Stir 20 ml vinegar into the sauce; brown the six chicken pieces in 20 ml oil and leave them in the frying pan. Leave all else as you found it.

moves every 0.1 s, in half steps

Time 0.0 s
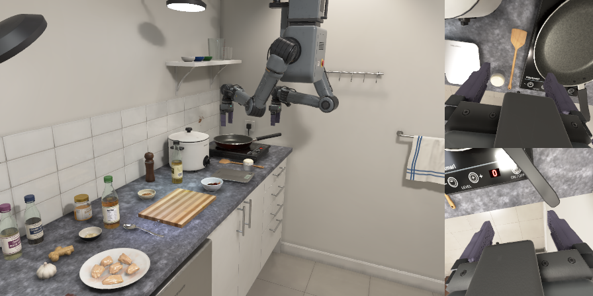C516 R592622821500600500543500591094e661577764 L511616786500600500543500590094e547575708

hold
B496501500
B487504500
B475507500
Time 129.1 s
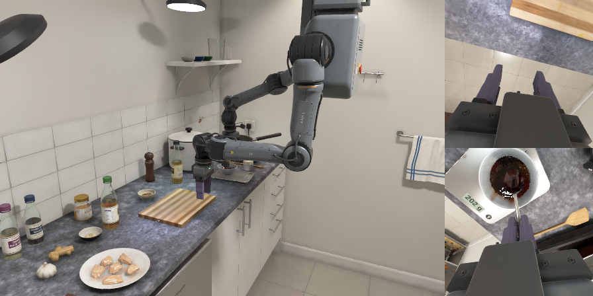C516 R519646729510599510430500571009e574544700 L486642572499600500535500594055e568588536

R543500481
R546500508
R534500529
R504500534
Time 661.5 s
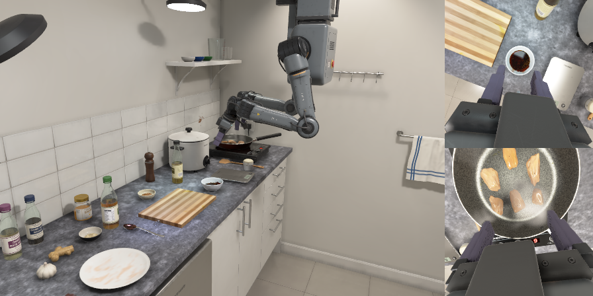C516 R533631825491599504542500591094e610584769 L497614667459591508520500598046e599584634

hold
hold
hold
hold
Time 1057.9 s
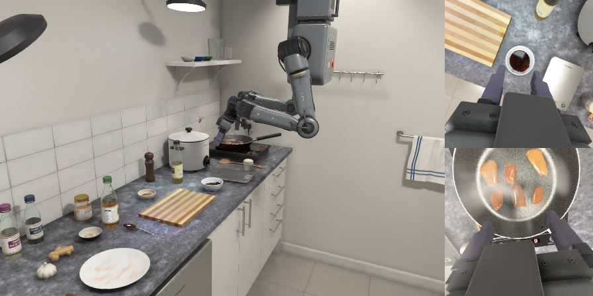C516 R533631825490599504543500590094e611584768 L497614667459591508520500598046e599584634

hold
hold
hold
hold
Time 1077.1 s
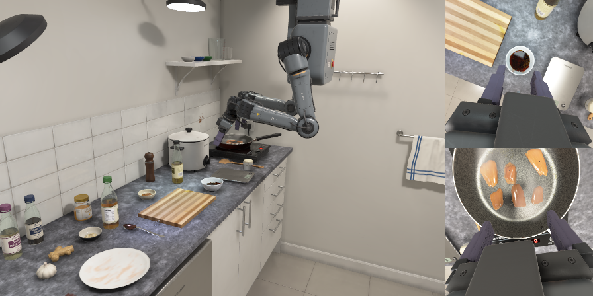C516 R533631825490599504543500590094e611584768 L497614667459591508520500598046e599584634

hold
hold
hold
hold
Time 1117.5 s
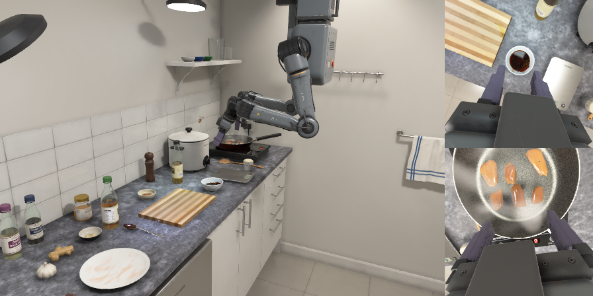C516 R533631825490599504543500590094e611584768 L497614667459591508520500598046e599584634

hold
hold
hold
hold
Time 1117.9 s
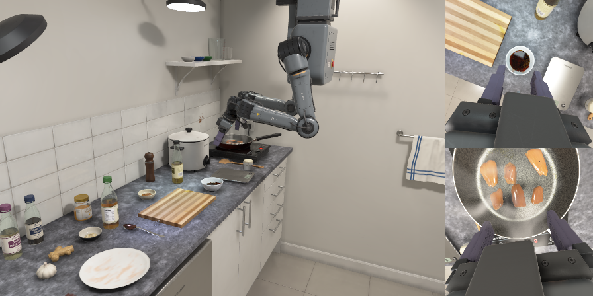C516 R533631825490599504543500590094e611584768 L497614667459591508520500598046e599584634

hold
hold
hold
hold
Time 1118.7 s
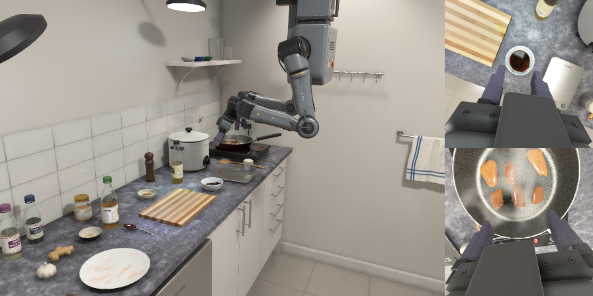C516 R533631825490599504543500590094e611584768 L497614667459591508520500598046e599584634

hold
hold
hold
hold
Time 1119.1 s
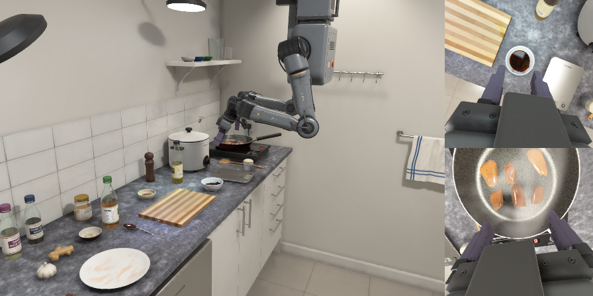C516 R533631825490599504543500590094e611584768 L497614667459591508520500598046e599584634

hold
hold
hold
hold
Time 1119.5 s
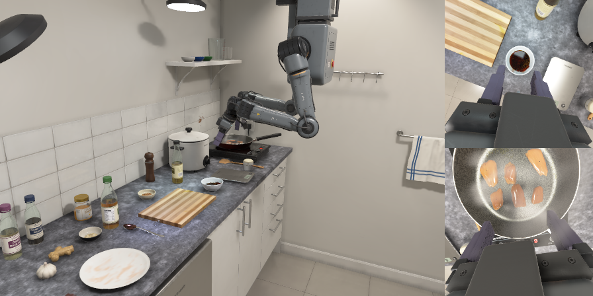C516 R533631825490599504543500590094e611584768 L497614667459591508520500598046e599584634

hold
hold
hold
hold
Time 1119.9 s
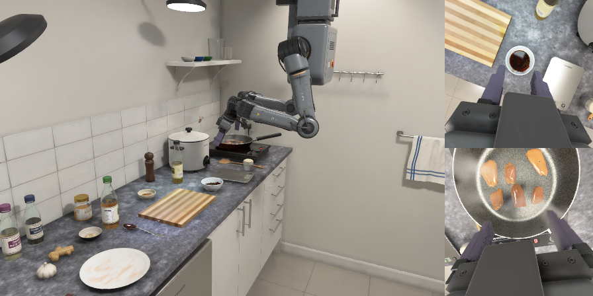C516 R533631825490599504543500590094e611584768 L497614667459591508520500598046e599584634

hold
hold
hold
hold
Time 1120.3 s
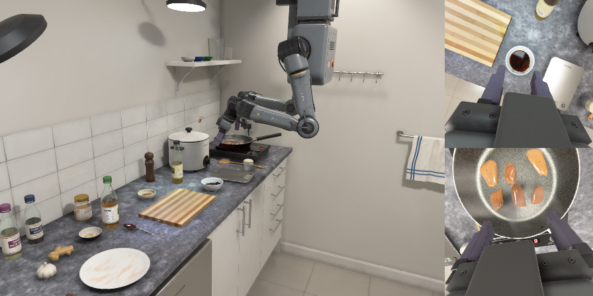C516 R533631825490599504543500590094e611584768 L497614667459591508520500598046e599584634

hold
hold
hold
hold
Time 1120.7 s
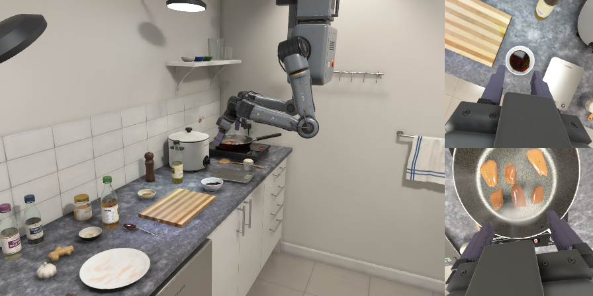C516 R533631825490599504543500590094e611584768 L497614667459591508520500598046e599584634

hold
hold
hold
hold
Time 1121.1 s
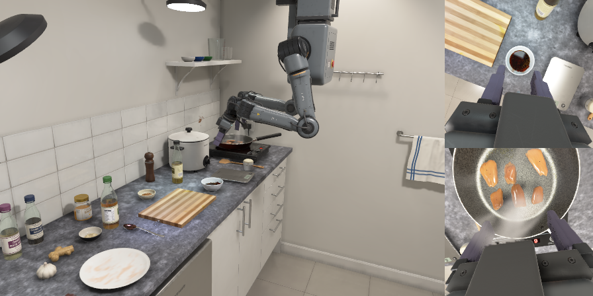C516 R533631825490599504543500590094e611584768 L497614667459591508520500598046e599584634

hold
hold
hold
hold
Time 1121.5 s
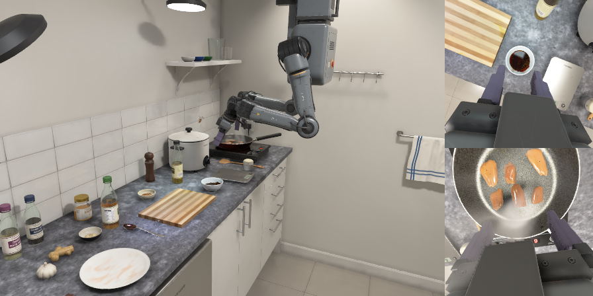C516 R533631825490599504543500590094e611584768 L497614667459591508520500598046e599584634

hold
hold
hold
hold
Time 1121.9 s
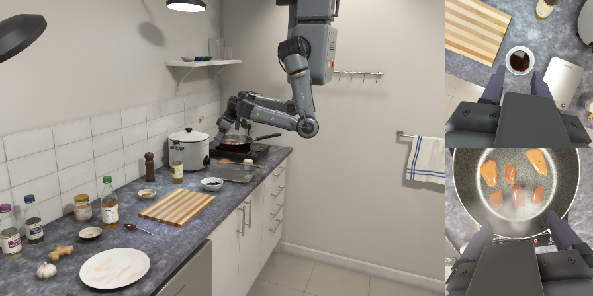C516 R533631825490599504543500590094e611584768 L497614667459591508520500598046e599584634

hold
hold
hold
hold
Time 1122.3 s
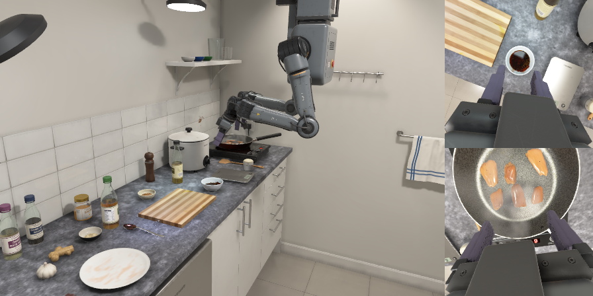C516 R533631825490599504543500590094e611584768 L497614667459591508520500598046e599584634

hold
hold
hold
hold
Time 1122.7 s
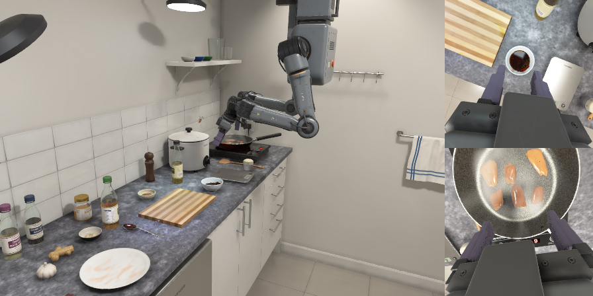C516 R533631825490599504543500590094e611584768 L497614667459591508520500598046e599584634

hold
hold
hold
hold
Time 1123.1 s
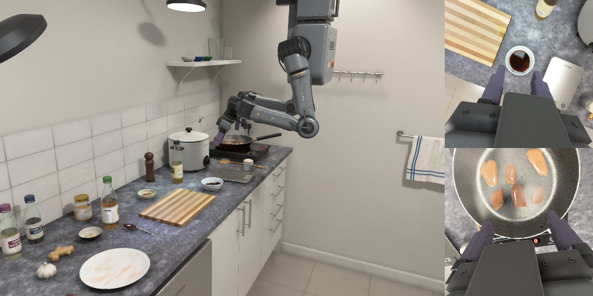C516 R533631825490599504543500590094e611584768 L497614667459591508520500598046e599584634

hold
hold
hold
hold
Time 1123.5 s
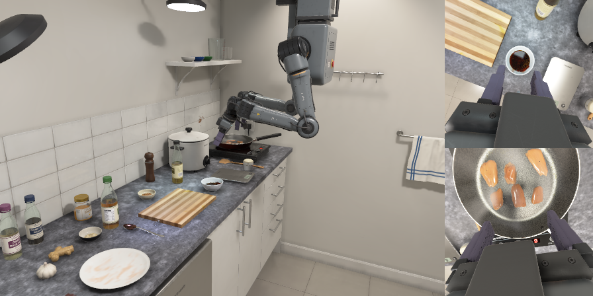C516 R533631825490599504543500590094e611584768 L497614667459591508520500598046e599584634

hold
hold
hold
hold
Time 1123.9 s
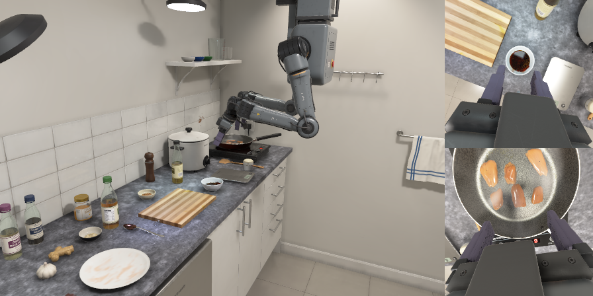C516 R533631825490599504543500590094e611584768 L497614667459591508520500598046e599584634

hold
hold
hold
hold
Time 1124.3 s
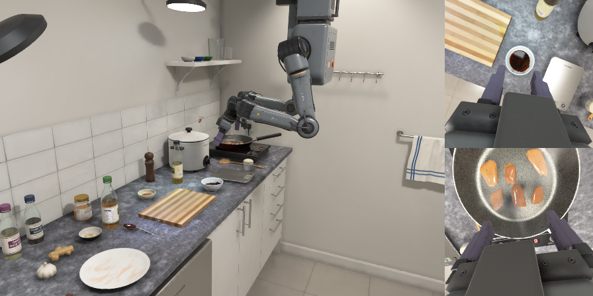C516 R533631825490599504543500590094e611584768 L497614667459591508520500598046e599584634

hold
hold
hold
hold
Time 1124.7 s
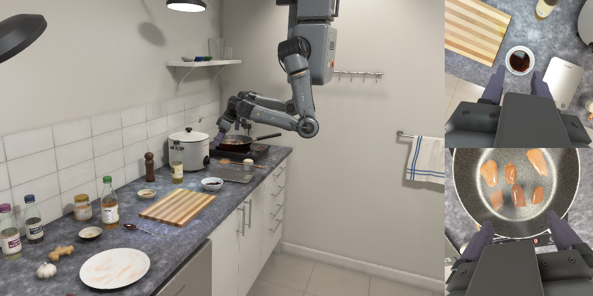C516 R533631825490599504543500590094e611584768 L497614667459591508520500598046e599584634

hold
hold
hold
hold
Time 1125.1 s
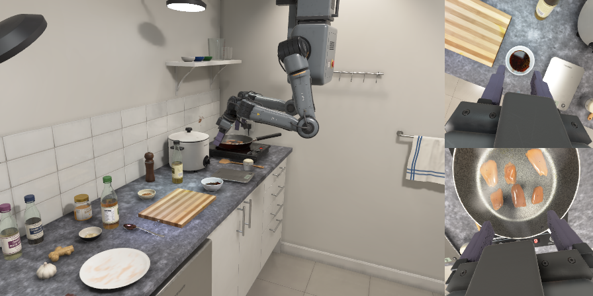C516 R533631825490599504543500590094e611584768 L497614667459591508520500598046e599584634

hold
hold
hold
hold
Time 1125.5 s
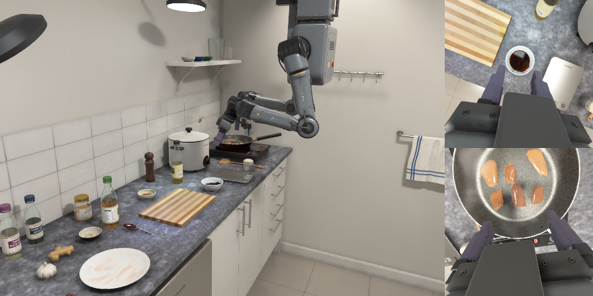C516 R533631825490599504543500590094e611584768 L497614667459591508520500598046e599584634

hold
hold
hold
hold
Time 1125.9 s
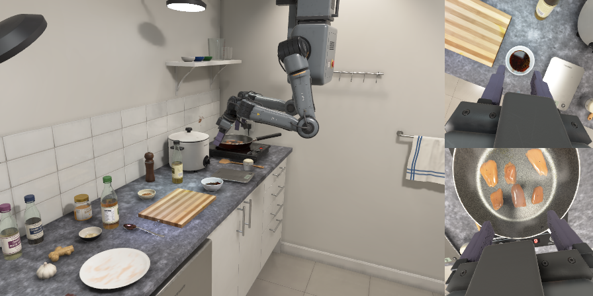C516 R533631825490599504543500590094e611584768 L497614667459591508520500598046e599584634

hold
hold
hold
hold
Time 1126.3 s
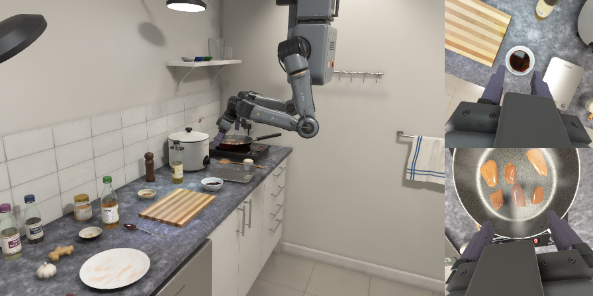C516 R533631825490599504543500590094e611584768 L497614667459591508520500598046e599584634

hold
hold
hold
hold
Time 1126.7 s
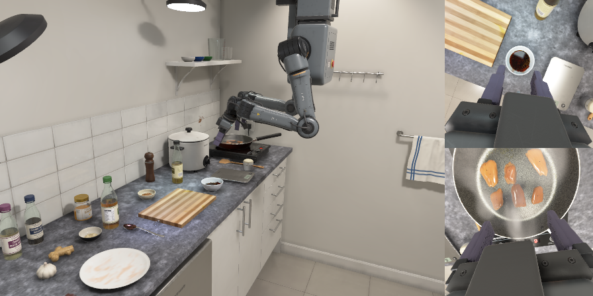C516 R533631825490599504543500590094e611584768 L497614667459591508520500598046e599584634

hold
hold
hold
hold
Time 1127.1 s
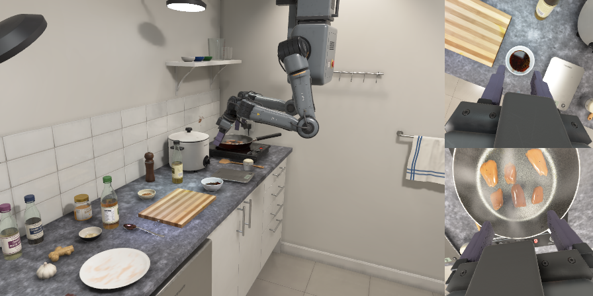C516 R533631825490599504543500590094e611584768 L497614667459591508520500598046e599584634

hold
hold
hold
hold
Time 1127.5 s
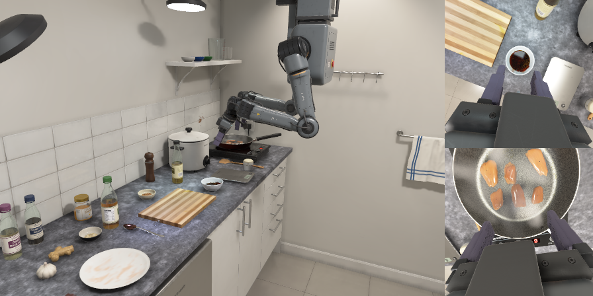C516 R533631825490599504543500590094e611584768 L497614667459591508520500598046e599584634

hold
hold
hold
hold
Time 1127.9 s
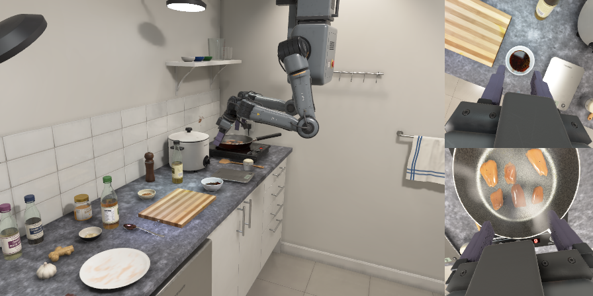C516 R533631825490599504543500590094e611584768 L497614667459591508520500598046e599584634

hold
hold
hold
hold
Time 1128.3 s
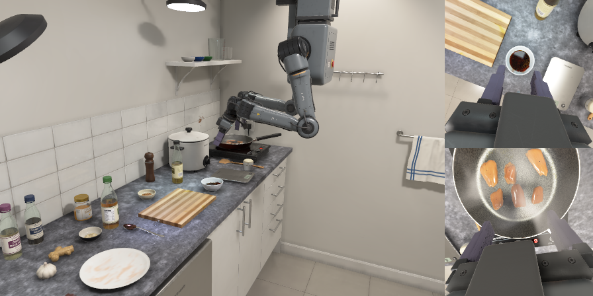C516 R533631825490599504543500590094e611584768 L497614667459591508520500598046e599584634

hold
hold
hold
hold
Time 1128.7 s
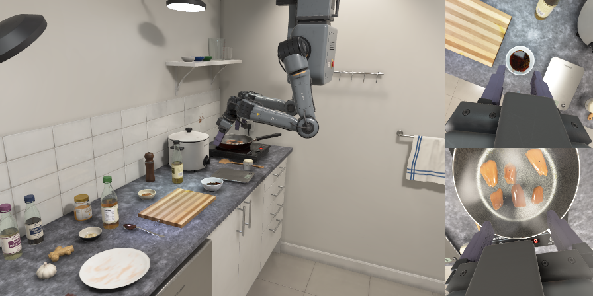C516 R533631825490599504543500590094e611584768 L497614667459591508520500598046e599584634

hold
hold
hold
R517500494503510502460
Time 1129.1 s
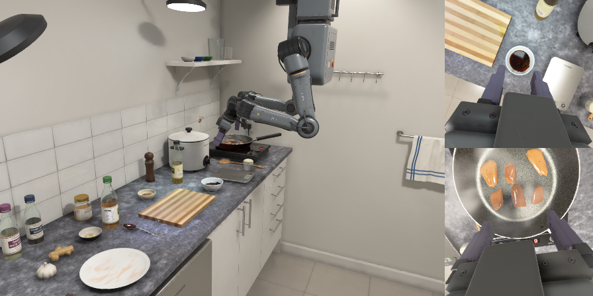C516 R533631825490599504543500590094e611584768 L497614667459591508520500598046e599584634

R535502487508522507460
R548504484508528509460
R548504484509532512500
R550502485509532512500
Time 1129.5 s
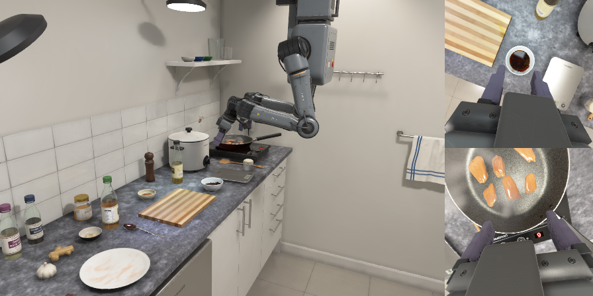C516 R541631822486598512557499582092e624587763 L497614667459591508520500598046e599584634

R553504484509532512460
R555506488512532511460
R557510489515528513460
R559518494520524518460
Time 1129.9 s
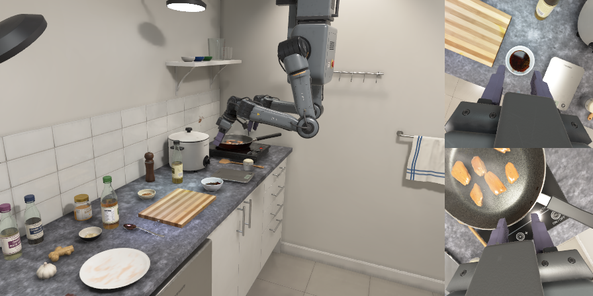C516 R555632819480594527577499563034e641587757 L497614667459591508520500598046e599584634

R560526499521520519472
R561532507527514517500
R558534512530508519500
R557536514530506519500
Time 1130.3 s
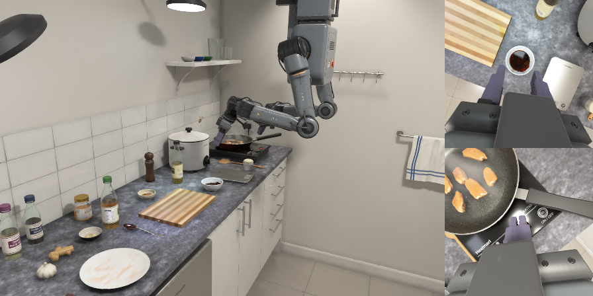C516 R568639820471583547584499554003e656582742 L497614667459591508520500598046e599584634

R554536514530506519500
R546544524529506518500
R534554529526504515500
R509560537517502510500
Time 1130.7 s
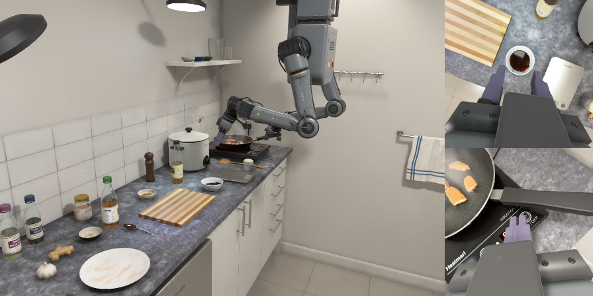C516 R578649825463567564587499550003e663579737 L497614667459591508520500598046e599584634

R488558541
R484546532
R492530514
R501502498
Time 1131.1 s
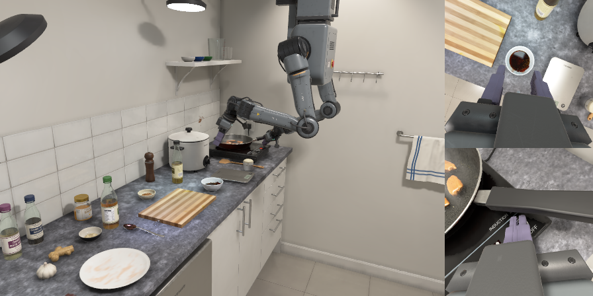C516 R576659831462565566587500550003e658582743 L497614667459591508520500598046e599584634

R505470491
R515446474
R523430460498500499500
R523420460493500496500
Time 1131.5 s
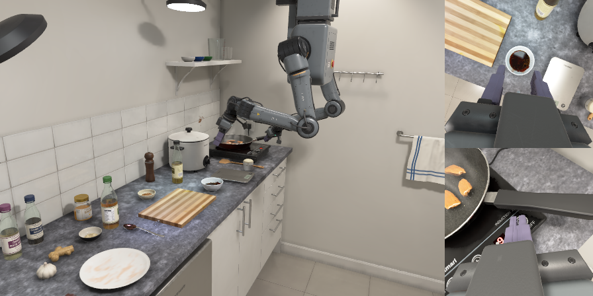C516 R579649826462565566587500550003e664578737 L497614667459591508520500598046e599584634

R518416469488500493500
R511426481484500491500
R507444488486500492500
R503468495491500495500
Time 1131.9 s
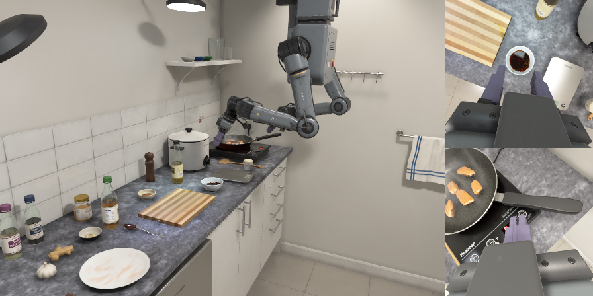C516 R582634821466573559587500550003e669575733 L497614667459591508520500598046e599584634

hold
hold
hold
R496522507505500503500
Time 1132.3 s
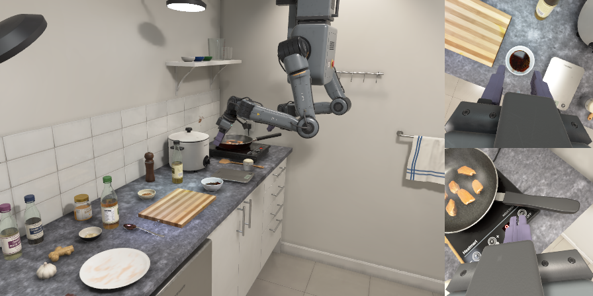C516 R582632821467575557587500550003e669575733 L497614667459591508520500598046e599584634

R492546514509500505500
R489564519510500506500
R486570524512500507500
R484570528509500505500
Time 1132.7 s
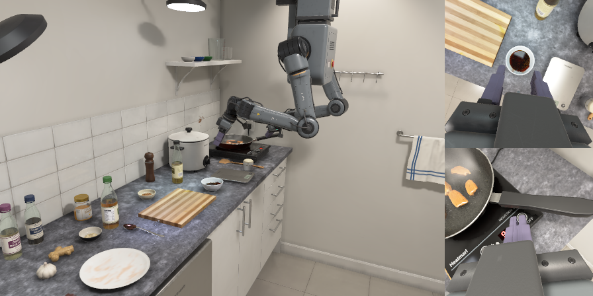C516 R580645825464569563587500550003e665578736 L497614667459591508520500598046e599584634

R483564530505500503500
R484554528
R487546523
R492536514
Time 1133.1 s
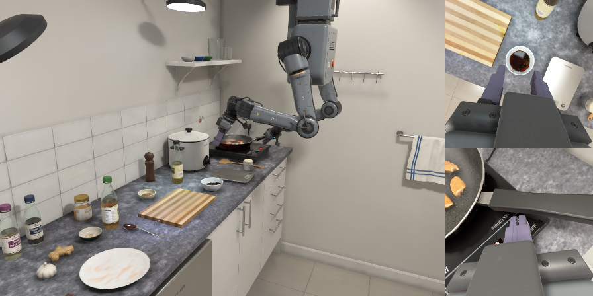C516 R576657831463567565587500550003e658582742 L497614667459591508520500598046e599584634

R496524507
R499514502
R501504498
R504490493
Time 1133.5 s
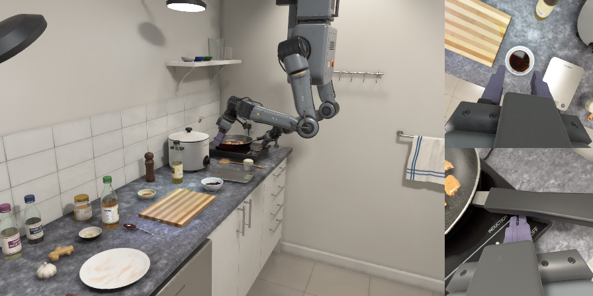C516 R575660832463566565587500550003e656582744 L497614667459591508520500598046e599584634

R506474490
R512452479
R518436469
R516430463497500498500
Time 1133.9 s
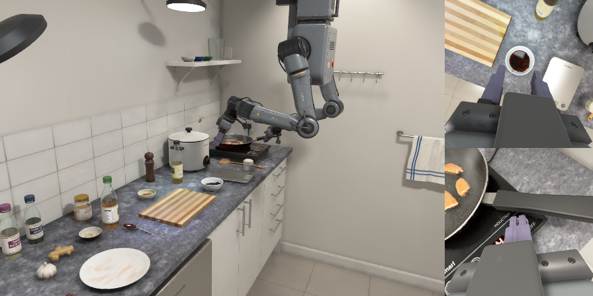C516 R578650827463567565587500550003e662579739 L497614667459591508520500598046e599584634

R508426465495500497500
R498424471491500495500
R490426476486500492500
R487434483486502492500
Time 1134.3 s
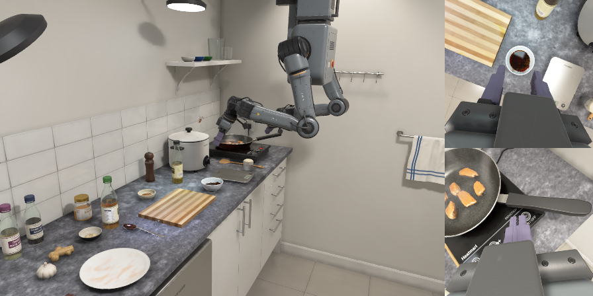C516 R578634821466573560587500550003e665577733 L497614667459591508520500598046e599584634

R488450489490502494500
R492474493495500497500
R497492498
hold
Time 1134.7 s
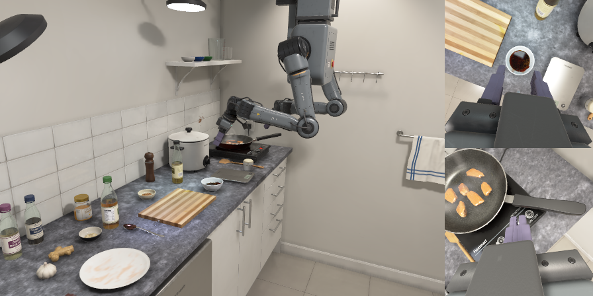C516 R577627819468576556587500550003e663578733 L497614667459591508520500598046e599584634

hold
hold
R501498498500500500540 L500500500500500500540
R501486494498500499540 L500500500500500500540
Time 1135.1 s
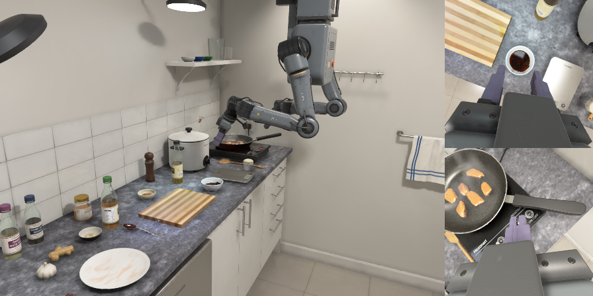C516 R577627819468576556587500550003e663578732 L497614667459591508520500598046e599584634

R502472485497500498540 L500500500500500500540
R501458478495500497540e497500501 L500500500500500500540
R501452473493500496540 L500500500500500500540
R499456477493500496540 L500500500500500500530
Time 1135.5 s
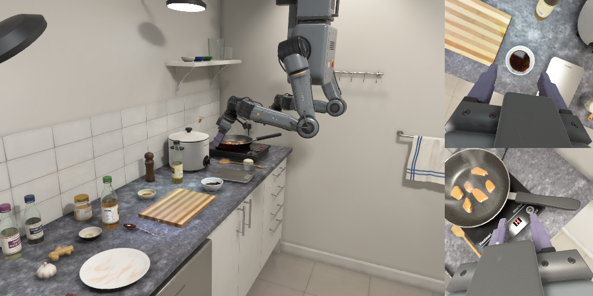C516 R577618814470579553587500550045e662578732 L497614667459591508520500598079e599584633

R499466481495500497540
R499480490497500498534
hold
R500500500
